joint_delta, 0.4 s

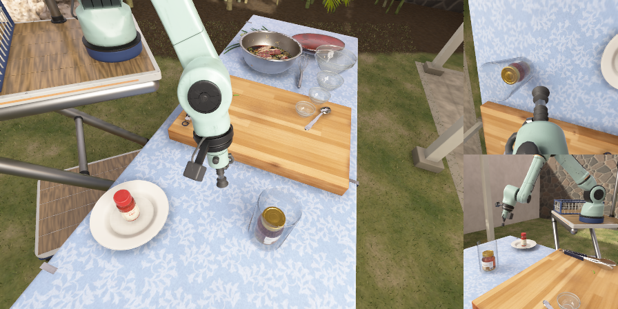R joints 90 43 19 111 -59 16 -85, 375 -675 222, 5 -32 -95, -89 42 -19, 40. Camera 254 -901 626, 33 55 -77, 90 -43 8

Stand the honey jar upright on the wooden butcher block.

R516642693230638823339500
